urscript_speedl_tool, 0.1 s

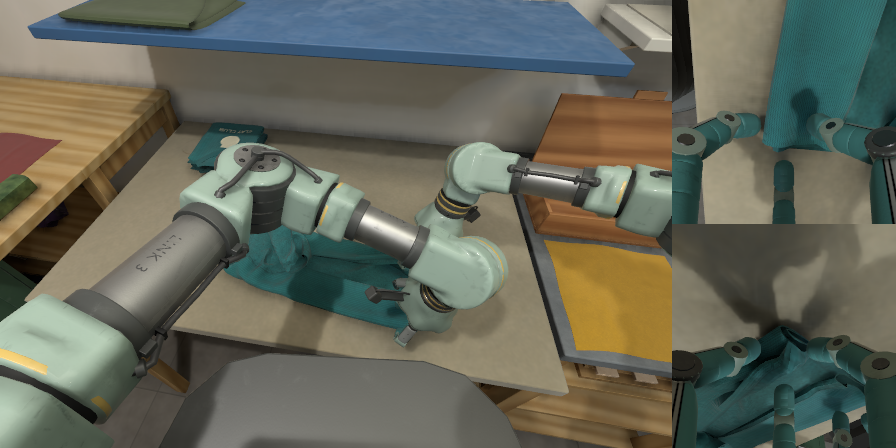R 171 555 378, -22 97 -11, -4 -12 -99, 43, tips 0 -30 147, 25 15 147, -25 15 146. L 135 557 253, -9 98 19, -44 -21 87, 43, tips 0 29 147, 26 -15 147, -26 -15 147. Base. Head 3 49. Camera 592, 0 75 66, 100 0 0

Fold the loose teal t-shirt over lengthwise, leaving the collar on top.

speedl(in_tool([0.005, -0.003, 0.029, 0.00, 0.00, 0.00]), a=5) # right
rq_move(178) # right
set_thumb([0.000, 0.000, 0.000]) # right
set_index([0.000, 0.000, 0.000]) # right
set_middle([0.000, 0.000, 0.000]) # right
speedl(in_tool([0.006, -0.009, 0.036, 0.00, 0.00, 0.00]), a=5) # left
rq_move(178) # left
set_thumb([0.000, 0.000, 0.000]) # left
set_index([0.000, 0.000, 0.000]) # left
set_middle([0.000, 0.000, 0.000]) # left
set_base([0.000, 0.000, 0.00])
set_head([0.00, 0.00])
